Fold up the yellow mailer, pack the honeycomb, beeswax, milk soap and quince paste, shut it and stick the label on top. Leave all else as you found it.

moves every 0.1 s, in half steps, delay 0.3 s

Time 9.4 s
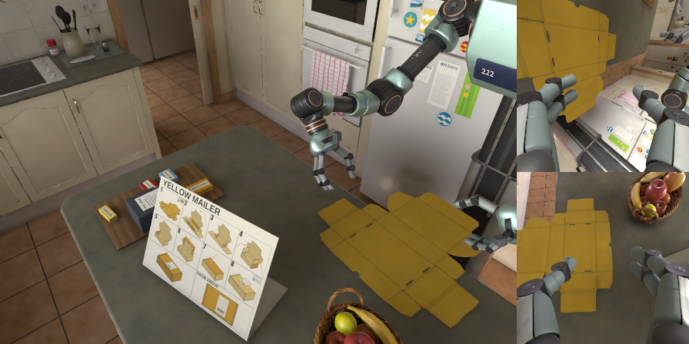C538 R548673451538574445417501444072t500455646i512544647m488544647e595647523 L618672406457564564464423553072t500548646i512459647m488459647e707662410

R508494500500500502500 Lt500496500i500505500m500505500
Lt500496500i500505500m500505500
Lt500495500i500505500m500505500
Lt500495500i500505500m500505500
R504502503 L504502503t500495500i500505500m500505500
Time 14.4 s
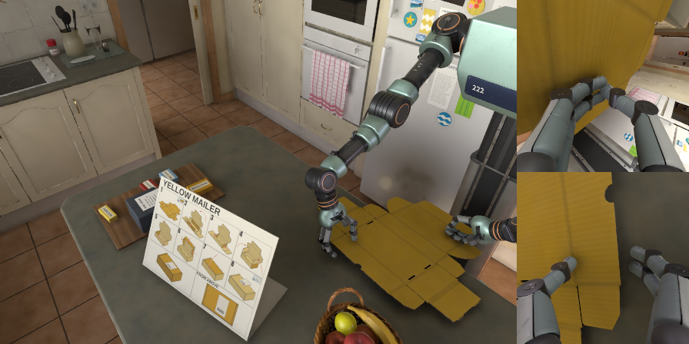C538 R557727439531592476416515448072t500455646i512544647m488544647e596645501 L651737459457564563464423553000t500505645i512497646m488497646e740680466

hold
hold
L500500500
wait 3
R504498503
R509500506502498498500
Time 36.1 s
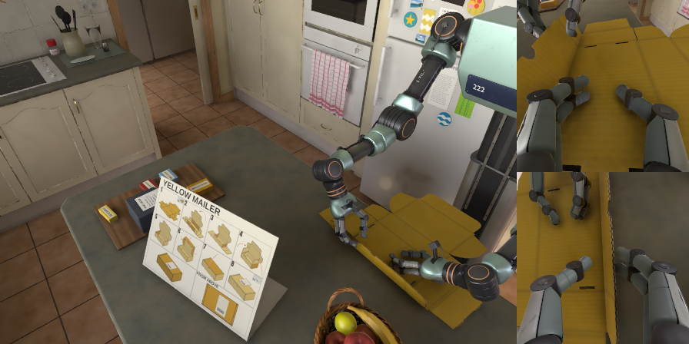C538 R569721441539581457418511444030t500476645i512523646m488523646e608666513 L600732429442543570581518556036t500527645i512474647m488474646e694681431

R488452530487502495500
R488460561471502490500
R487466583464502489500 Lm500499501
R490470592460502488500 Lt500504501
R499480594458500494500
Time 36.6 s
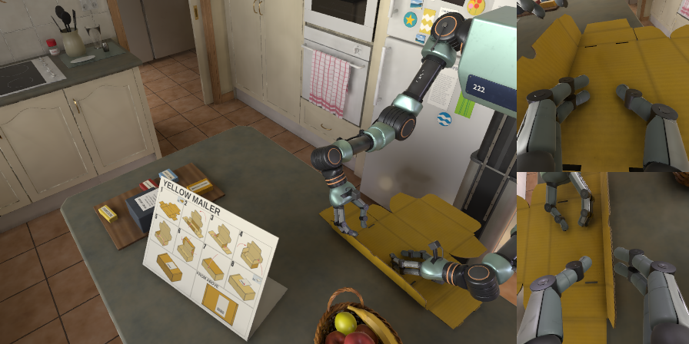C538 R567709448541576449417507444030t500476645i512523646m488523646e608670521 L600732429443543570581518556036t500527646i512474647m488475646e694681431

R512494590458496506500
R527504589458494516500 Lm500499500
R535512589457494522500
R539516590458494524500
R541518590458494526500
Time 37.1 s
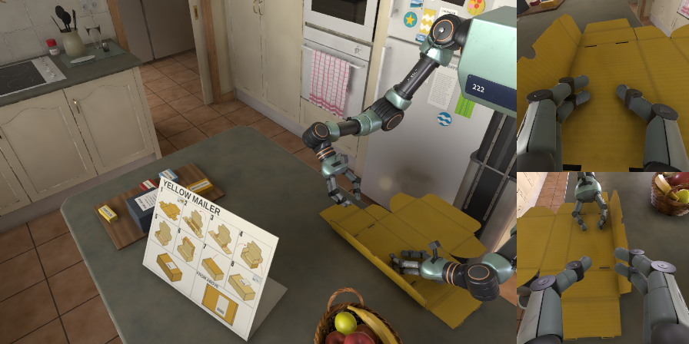C538 R569704472541553426419485444030t500476645i512523646m488523646e613677555 L600732429442543569581518556036t500527646i512474647m488474647e694681431

R538524583458494528500
R536534573458494528500
R533548560456498534500
R528558542453502541500 Lt500505501
R528570532452504545500
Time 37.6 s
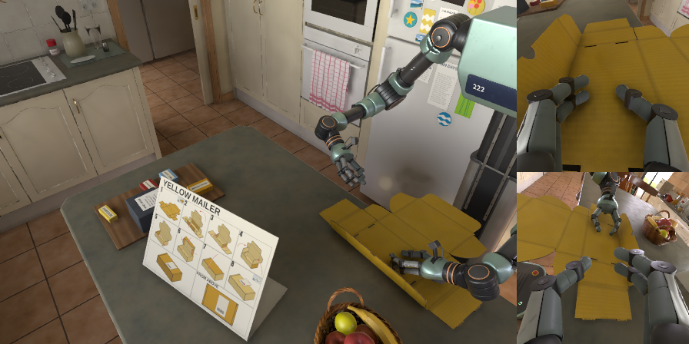C538 R579708494536533413429448452030t500476645i512523646m488523646e626672585 L600732429442543569581518556036t500526645i512474647m488474647e694681431

R528576524452506545500
R525572519457506542500
R518554512469504534500 Lt500506502
R514548509474502529500
R513542509476502526500
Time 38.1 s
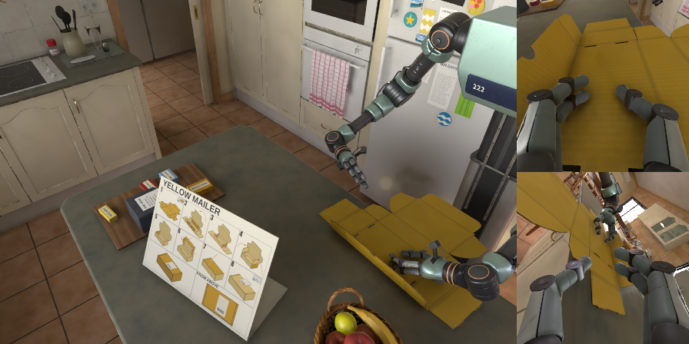C538 R588726505525501403459410488030t500476645i512523646m488523646e633677580 L600732430442543569581518556036t500527645i512474647m488474647e694681431

R507526504485502515500
hold
R499502496
hold
Lm500500499
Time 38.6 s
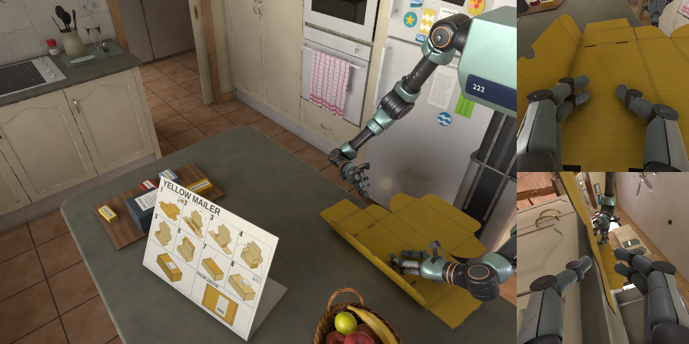C538 R591733508524488404476403506030t500476645i512523646m488523646e628680569 L600732429442543569581518556036t500527645i512474647m488474647e694681431

hold
R497502493 Lt500506502
R496504491 Lm500500501
Lm500500501
hold
hold
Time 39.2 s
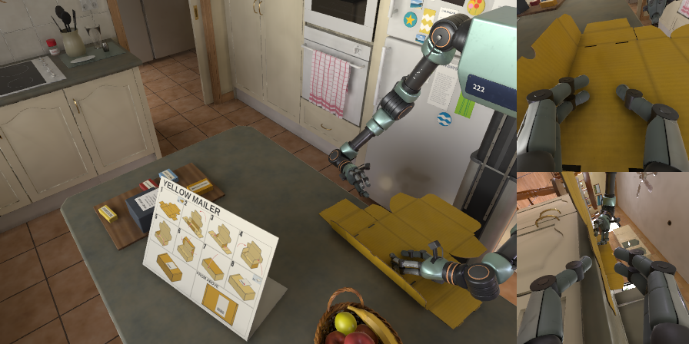C538 R591734508524489404476403505030t500476645i512523646m488523646e627680569 L600732429442543569581518556036t500527645i512474647m488474646e694681431

R515506468t500504500i500496500m500496500 L509540494
R530510443500498500500 L509544494
R538512432 L509546494t500507502
R536514432502498500500t500506498i500496499m500497499
R536510434t500501500i500499500m500499500
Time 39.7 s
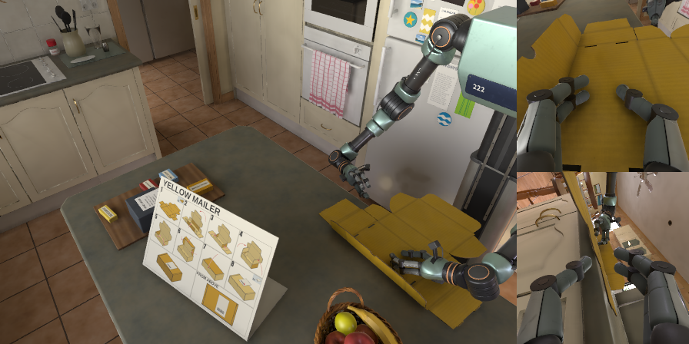C538 R594735502525488404476403506025t500479645i512520646m488521646e630681566 L600732429442543570581518556036t500527645i512474647m488474647e694681431

R536506434t500505498i500497499m500497499
R537504436t500498501i500501501m500500501
R535500438502500498500
R525488448508500489500
R514474462515500478500 Lm500501500
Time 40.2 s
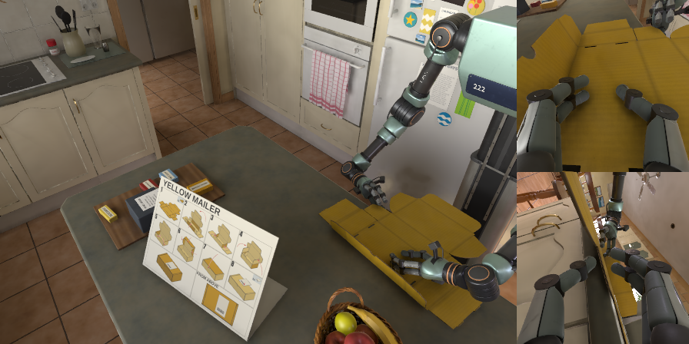C538 R605737487525489404476403505017t500483644i512517646m488518646e639684560 L600733429442543570581518556036t500527645i512474647m488473647e694681431

R500468478521500467500 Lm500501499
R491468486526500460500
R481470484531500455500
R474474478530500455500
R469478473530502455500t500504499 Lm500502500
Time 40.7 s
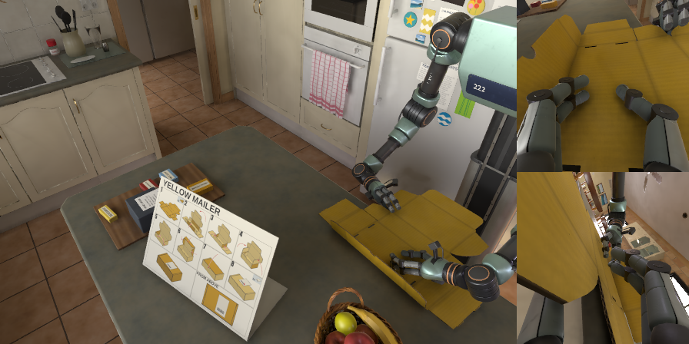C538 R609731478524498403456411491023t500478646i512519647m488519647e650684565 L600733429442543570581518556036t500527645i512474647m488474646e694681431

R465482471530502455500t500506499
R463482472530500455500t500508498
R464482474530500455500t500509498 Lt500507501
R465482472531500455500t500510498
R465486472531502455500t500511497
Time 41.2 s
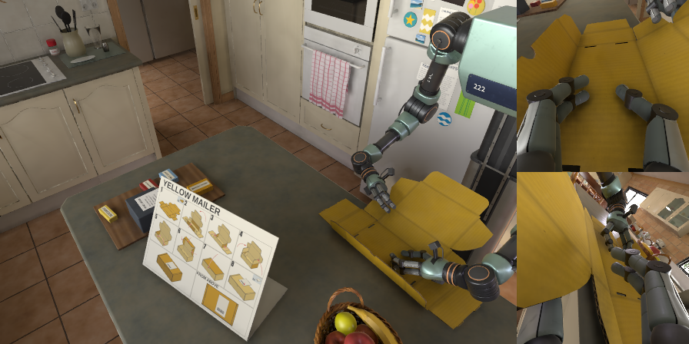C538 R604725474527515405425441469027t500475647i512519647m488519647e648684566 L600733429442543570581518556036t500526645i512474647m488474646e694680431

R463488472531502455500t500511497 Lt500507502
R461494472531500455500t500510497 Lm500502501
R457498469531500455500t500510497 Lt500501501i500502500m500502500
R457502469529500459500t500509497 Lt500496500i500505499m500504499
R467504479520500473500 Lt500493499i500506499m500506499
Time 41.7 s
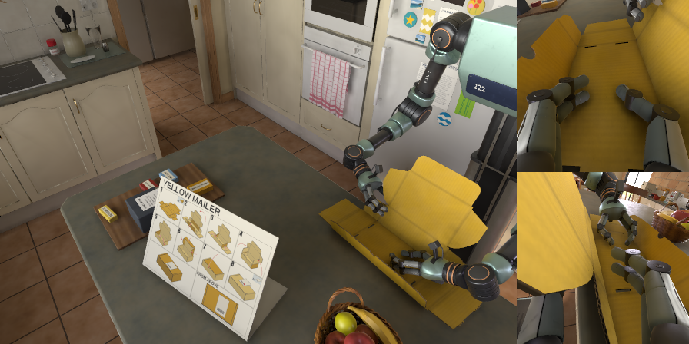C538 R598722469535527410410481460023t500479646i512519647m488519647e639684560 L600733430442543569581518556036t500527645i512474647m488474646e694681431

Rt500507497 Lt500495499i500504499m500506499
R491504494 Lt500497500i500501500m500505500
Rt500506498 Lt500498500i500498500m500504500
Rt500503499i500495500m500496500 Lt500499501i500497501m500503500
R495508495498496500500t500501500i500494500m500495500 Lt500500501
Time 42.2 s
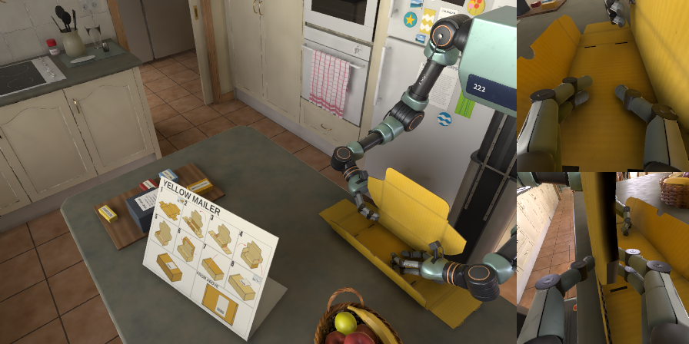C538 R592721466542533415409510459020t500482645i512519647m488519647e632684554 L600733430442542570581518556032t500525645i512479646m488473646e694681431

R498510498494494501500t500499500i500494500m500495500 Lm500502500
R502510498493492503500i500494500m500495500 L506544491t500501501i500498500
R504512499493492503500i500494500m500495500
R505512497493492503500t500501500i500494500m500495500 Lm500502500
R504512499493490503500i500494500m500495500
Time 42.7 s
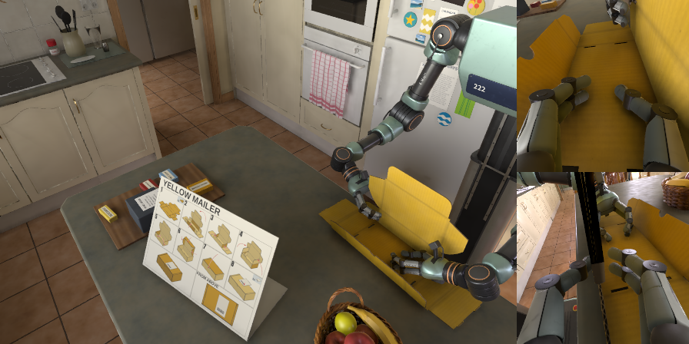C538 R593722466544530416410508456016t500480646i512513647m488514647e632684554 L600733430442543570581519556033t500525645i512476647m488473647e694681431

R502512498493490503500m500494500
R503510496495492503500t500504499i500498499m500498499 Lt500502501
R501510496495494503500t500512496i500493496m500494497
R499508496t500520492i500488493m500489494
R497506493498498500500t500524488i500484491m500485492
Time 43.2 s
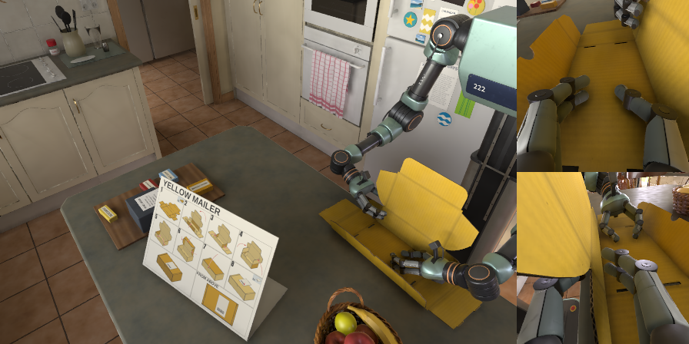C538 R596723468550527418414502448010t500478646i512505647m488506647e631684553 L600733430442543570581518556034t500525645i512475646m488473647e694681431

R495504493500498500500t500520490i500489494
Rt500520490i500489494m500485492
hold
hold
R489508492i500489495 Lm500501500
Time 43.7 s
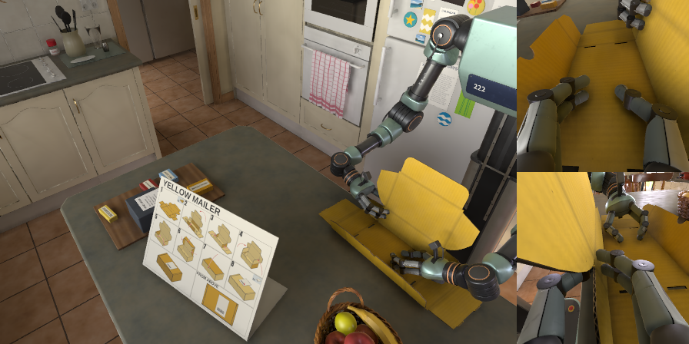C538 R597724468552526418416499446000t500486644i512498643m488503644e631684552 L600733430442543570581518556034t500525645i512475646m488473647e694681431

R486512491
R486514491
R486518491 L506540491
Ri500488494m500488494 L504522493493500496500
L501500494496500499500
L502480492500500500500
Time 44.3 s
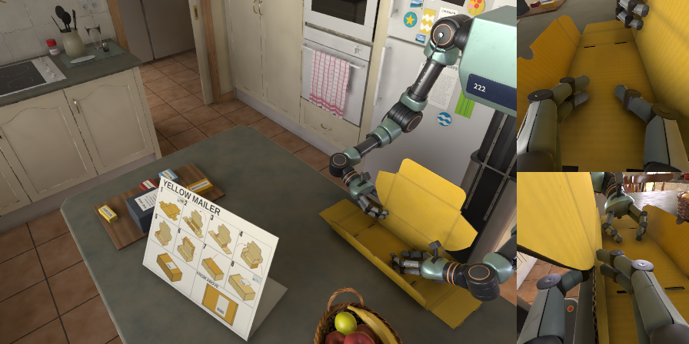C538 R596724467552525418416499446000t500485644i512499644m488501644e629683551 L600733430442543569581519556034t500524645i512475646m488472647e694681431

L504462491498500498500
L512460480487500483500t500501500i500499500
L526470464475498464500
L530480453469496453500
L534486444469494453500
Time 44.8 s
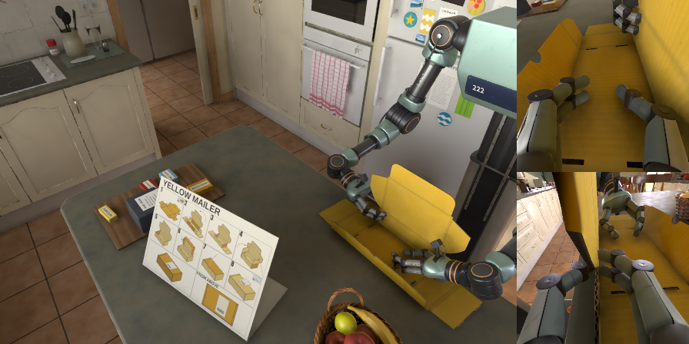C538 R594724466552525418416500446000t500485644i512500644m488499643e628683551 L602727427445549567582516556035t500527646i512475646m488474647e698682432

L540492435477496465500
L548498426486498479500
L551502420
L554504415
L554504415
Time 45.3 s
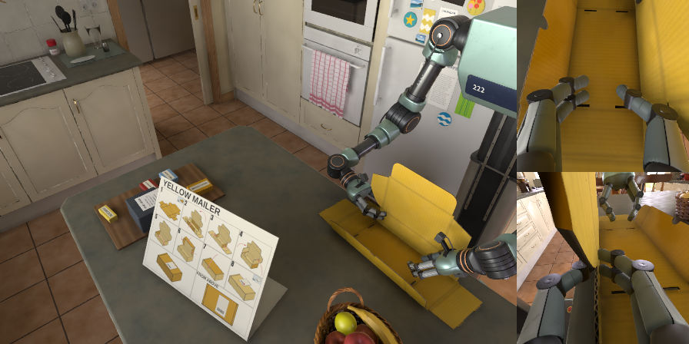C538 R594724466552524418416500446000t500485644i512499644m488500644e629683551 L613724411464578551582501557036t500527646i512474647m488474647e698681427

L549504418
L529502449
L508500481
hold
hold
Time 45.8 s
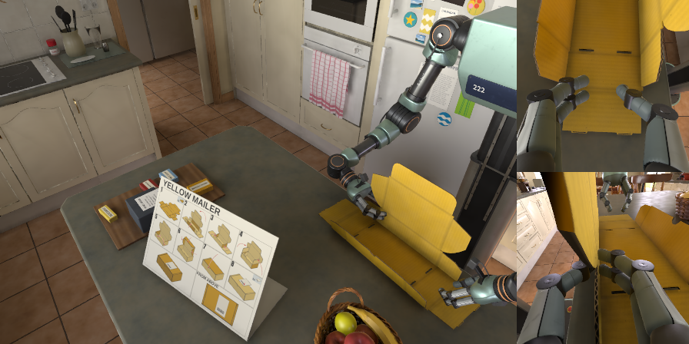C538 R594724466552525418416500446000t500485644i512499644m488500644e628683551 L625725391465579551582500557036t500527646i512474647m488474647e706676412

hold
hold
L500502500
L498504500
hold
hold
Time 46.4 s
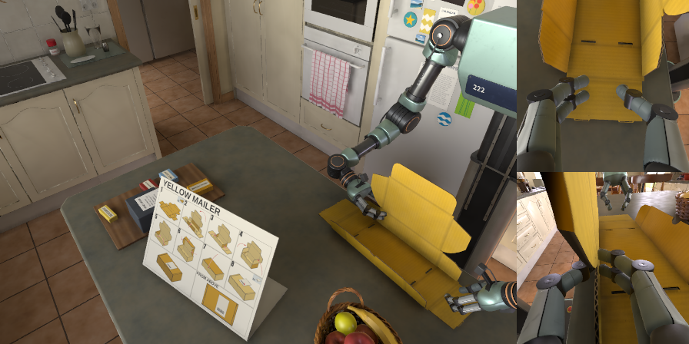C538 R594724466552525418416500446000t500485644i512499644m488500644e628683551 L625725391465579551582500557036t500527646i512474647m488474647e706676412

hold
Lt500509500i500492500m500492500
Lt500517500i500483500m500483500
Lt500523500i500476500m500476500
Lt500526500i500474500m500474500
Lt500526500i500475500m500475500
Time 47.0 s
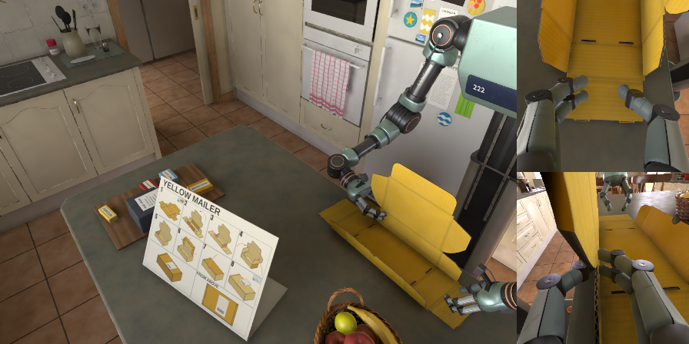C538 R594724466552525418416500446000t500485644i512499644m488500644e628683551 L625725391465579551582500557059t500539646i512463647m488463647e706676412

Lt500525499i500477499m500477499
Lt500524494i500475493m500475493
Lt500523489i500472487m500472487
Lt500526482i500470483m500470483
Lt500520485
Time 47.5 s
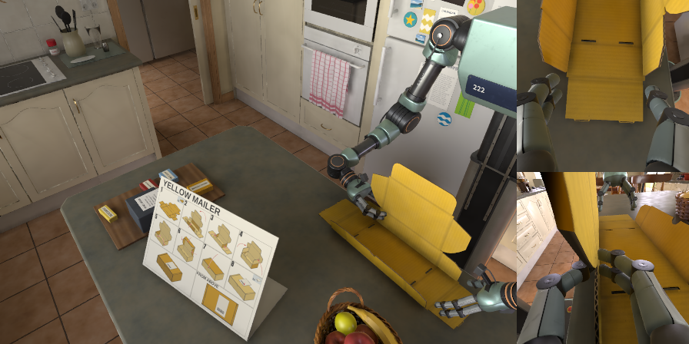C538 R594724466552525418416500446000t500485644i512499644m488500644e628683551 L625725391465579551582500557126t500575645i512428646m488427646e706676412

Lt500513489
Lt500504495
hold
L498500502
R504516503
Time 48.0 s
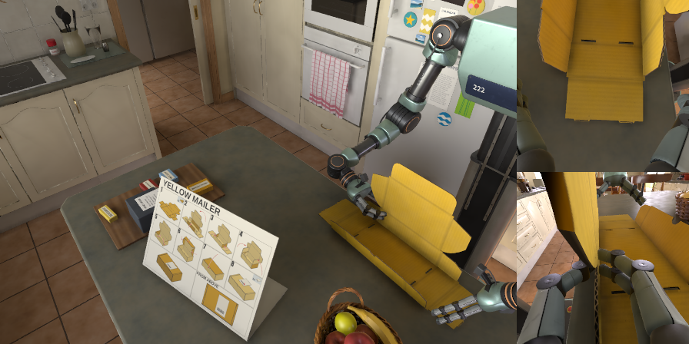C538 R594724466552525418416500446000t500485644i512499644m488500644e628683551 L625725391465579551582500557126t500601626i512398629m488398629e706676412

R505516505 L498502502
R507518506 L497502504
R507516506
R507516506 L497500504
L496500501
L496500501
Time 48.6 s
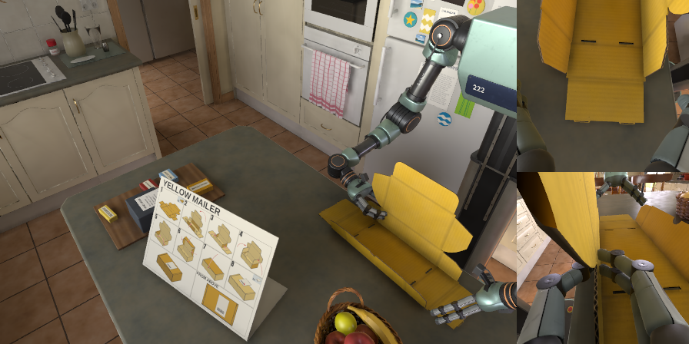C538 R595724467552525418416500446000t500485644i512499644m488500644e629683551 L625725391465579551582500557126t500601626i512398629m488398629e706677413

R502516502
hold
hold
L491502514
L482504527
L477504534
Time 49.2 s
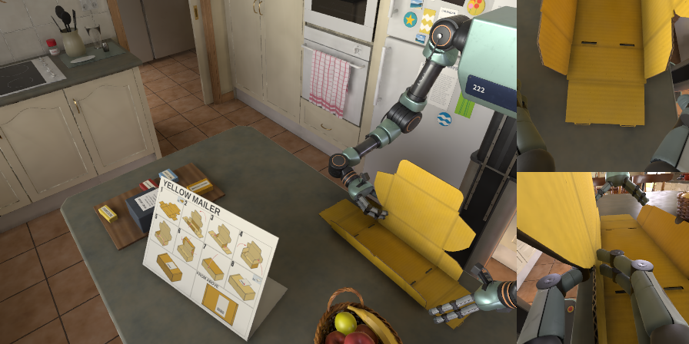C538 R595724467552525418416500446000t500485644i512498644m488501644e630683552 L624726392465579551582500557126t500601626i512398629m488398629e705677413

L477502532
L477502532
L478502528
L486502518
L494500507
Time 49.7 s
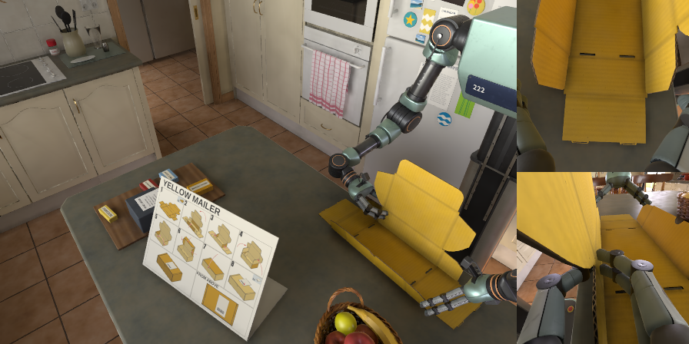C538 R595724467552525418416500446000t500485644i512498644m488501644e630683552 L619726400465579551582500557126t500601626i512398629m488398629e702679419

hold
hold
hold
hold
hold
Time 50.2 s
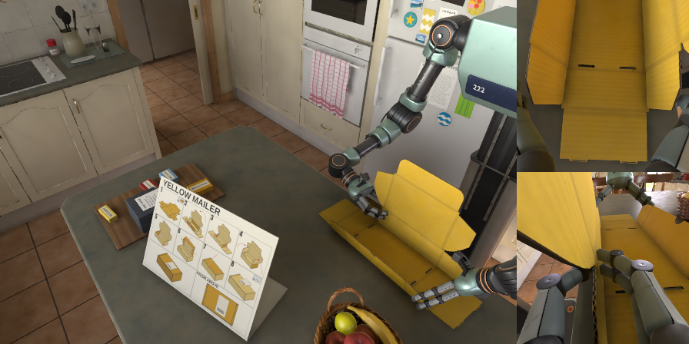C538 R595724467552525418416500446000t500485644i512498644m488501644e630683552 L617727402465579551582500557126t500601626i512398629m488398629e700679421

L498498498
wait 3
L500500500t500492507i500509505m500510505
Lt500489510i500513508m500513508
Lt500489510i500512508m500512507
Lt500489509i500512508m500512508
Lt500503497i500498498m500513508
Lm500512507
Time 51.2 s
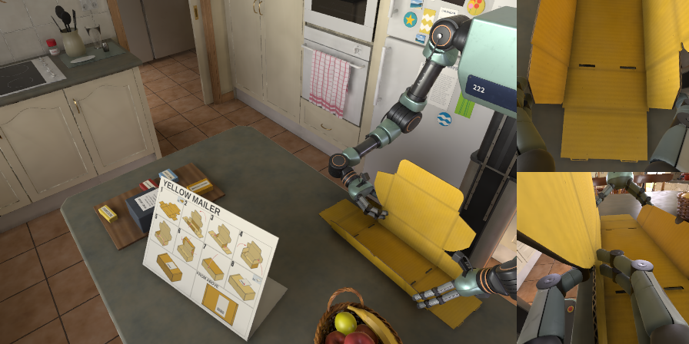C538 R595724467552525418416500446000t500485644i512498644m488501644e630683552 L617727402465579551582500557126t500592635i512408635m488409636e700679420

Lt500503498i500498499m500504503
Lt500489507i500509505m500501500
Li500511506
Li500509505m500503501
Lt500497502m500505502
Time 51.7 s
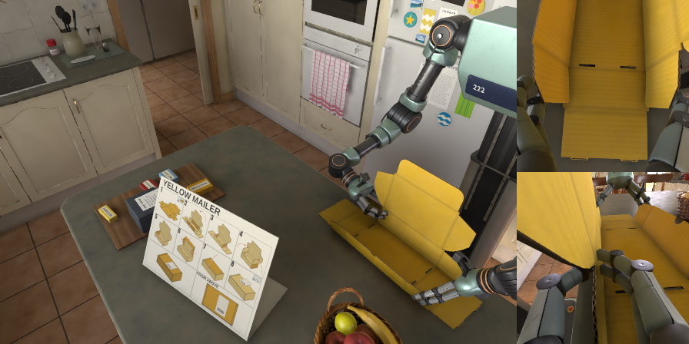C538 R595724467552525418416500446000t500485644i512498644m488501644e630683552 L617727402465579551582501557126t500591635i512411637m488420643e700679420

L500502502i500504502m500501500
L500504502t500498501i500505502
L500504502t500494504i500507504m500503502
L500504502i500507504
L500506502t500494503i500506504m500504503
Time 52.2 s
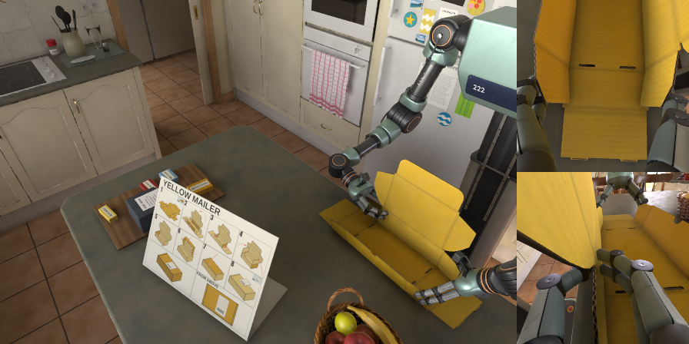C538 R595724467552525418416499446000t500485644i512498644m488501644e630683552 L617727402465579551582500557126t500584640i512419641m488422643e701679420

L502506502t500496502i500506503
L502506502t500497502i500505503m500502501
L500504502t500495503i500507504m500504502
Lt500494503i500508503m500505502
Lt500494503i500507503m500505502
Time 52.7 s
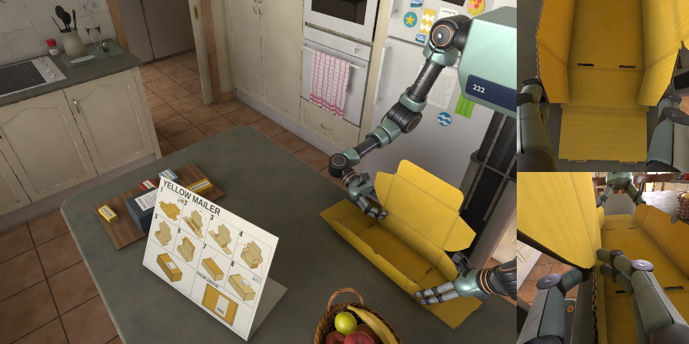C538 R595724467552525418416499446000t500485644i512498644m488501644e630683552 L618728402465579551582500557126t500578643i512424645m488426646e701679421

Lt500495502i500506502m500504501
Lt500494502i500506503m500504501
Li500506502m500504500
Lt500495502i500507502m500504501
Lt500495501i500507501m500504500
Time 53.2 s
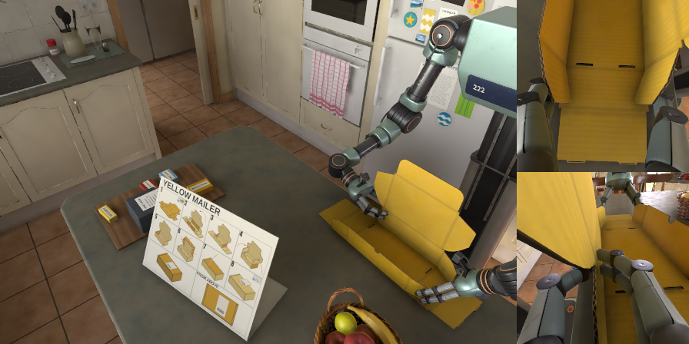C538 R595724467552525418416500446000t500485644i512498644m488501644e630683552 L618728402465579551582500557123t500571647i512431648m488433648e701679421

Lt500494501i500507501
Lt500494501i500508502m500504501
Lt500493501i500509502m500505501
Lt500492500i500510501m500506500
Lt500492501i500510501m500505500
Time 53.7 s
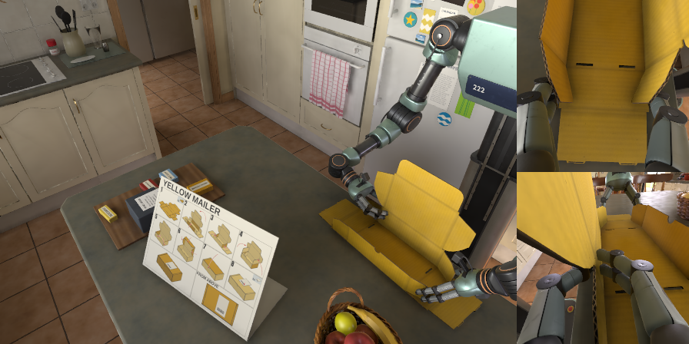C538 R595724467552525418416500446000t500485644i512498644m488501644e630683552 L617728402465579551582500557113t500567648i512436649m488438649e701679421

Lt500491500i500510500m500505499
L500500500t500490500i500511500m500506500
Lt500489500i500511500m500507500
Lt500489499i500512500m500508500
Lt500488498i500513499m500509499
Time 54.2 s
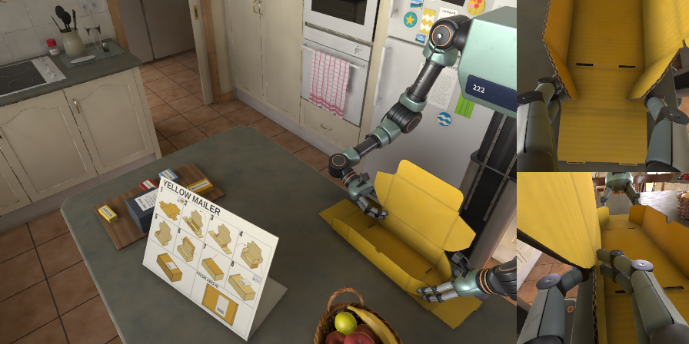C538 R595724467552525418416500446000t500485644i512498644m488501644e630683552 L617728402465579551582500557095t500557648i512444650m488447649e701679421

Lt500488498i500513499m500509498
Lt500487497i500513498m500509498
Lt500485497i500514498m500511498
Lt500481496i500518497m500515497
Lt500484496i500517497m500515497
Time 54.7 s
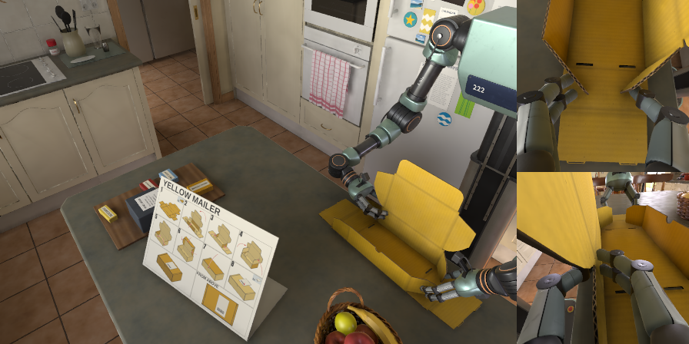C538 R595724467552525418416500446000t500485644i512498644m488501644e630683552 L618728402465579551582500557064t500540646i512458648m488461647e701679421

Lt500490498i500510499m500510499
Lt500500501i500503499m500502500
Lt500505503i500499500m500497501
Lt500506502i500498500
Lt500506501i500497500m500496501
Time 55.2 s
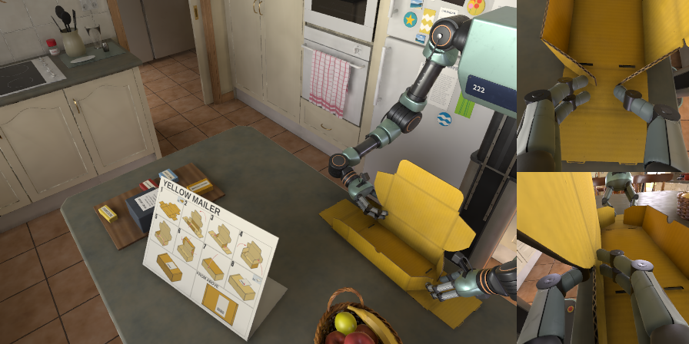C538 R595724467552525418416500446000t500485644i512498644m488501644e630683552 L618728402465579551582500557030t500522642i512474646m488477645e701679421

Lt500504501
hold
Lt500502501i500499501
Lm500499501
L494502507t500502500m500498500
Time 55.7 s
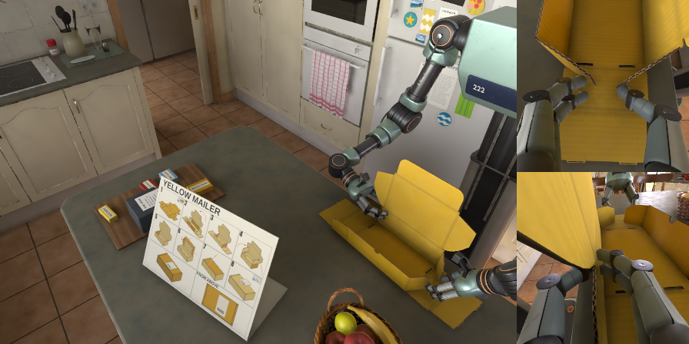C538 R595724467552525418416500446000t500485644i512498644m488501644e630683552 L618728402465579551582500557041t500529645i512470646m488473646e701679421

L488506520m500498500
L482508531i500499500
L479508534
L479508534t500504500i500497500m500495500
L479506534
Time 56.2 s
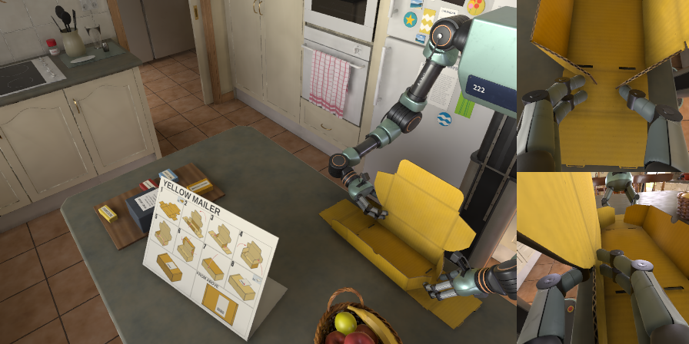C538 R595724467552525418416500446000t500485644i512498644m488501644e630683552 L616729405465579551582500557044t500531645i512469647m488471646e700680423

L477504534
L477502534
L477502532
L477502532
L478502526
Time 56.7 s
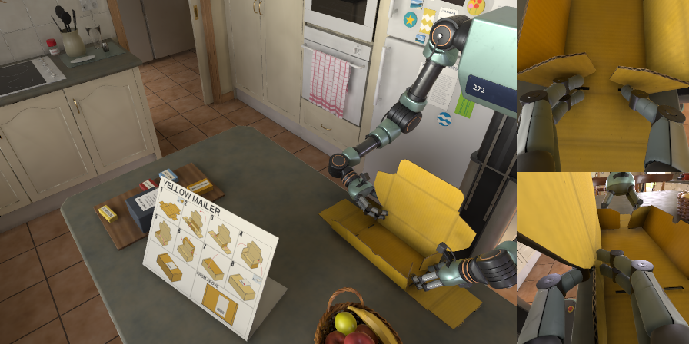C538 R595724467552525418416499446000t500485644i512498644m488501644e630683552 L611730413465579551582500557051t500535645i512467646m488466646e695681430

L489502512
hold
Li500499500
hold
L500488498t500492500i500506500m500509500
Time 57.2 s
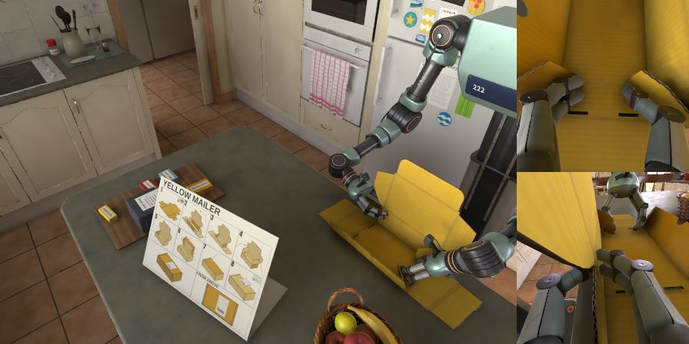C538 R595724467552525418416499446000t500485644i512498644m488501644e630683552 L606731419465579551582501557051t500535645i512467646m488466646e693681434

L500464498t500484497i500513498m500515498
L501444496t500480496i500515497m500517497
L503438496t500484496i500514497m500515497
L505440495t500489497i500510498m500511498
L506444493500500498500t500497500i500505500m500503500
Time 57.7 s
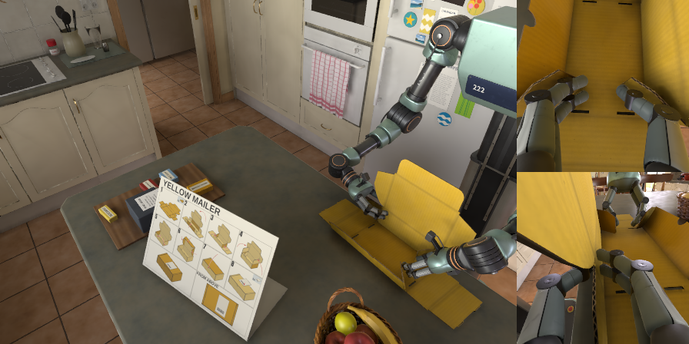C538 R595724467552525418416500446000t500485644i512498644m488501644e630683552 L607724419464579550582501557025t500520642i512478645m488479645e693681434

L509450484506492493500t500512505i500492503m500491503
L518462469516478483500
L524476462523470478500
L515490476515480487500i500497501
L506498493
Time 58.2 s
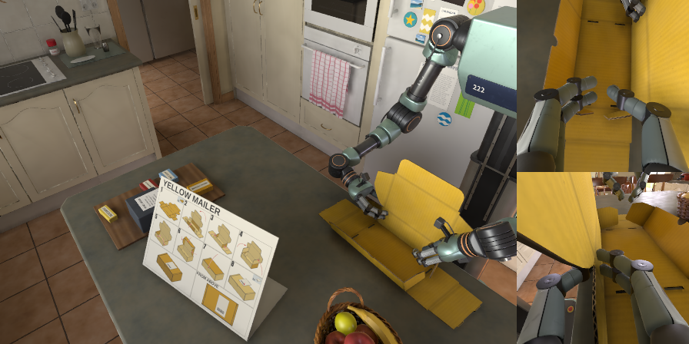C538 R595724467552525418416499446000t500485644i512498644m488501644e630683552 L610709414465578552575490565026t500522645i512479646m488479646e694680429

hold
R498500502500500500500
L498500500
R500502500
Rm500486492
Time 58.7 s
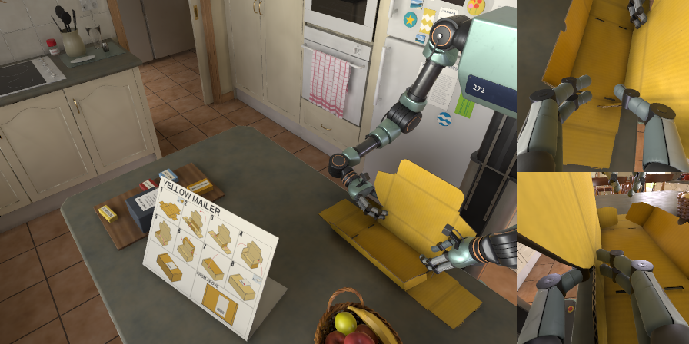C538 R595724467552525418416500446000t500485644i512498644m488501644e630683552 L612709412465577553571484569029t500524645i512477647m488478646e696680425

hold
R505502503 L506498499502496498500
R509506506502500500500 L523496478515480485500
R513512509 L542496455528460471500
L549498439536450464500
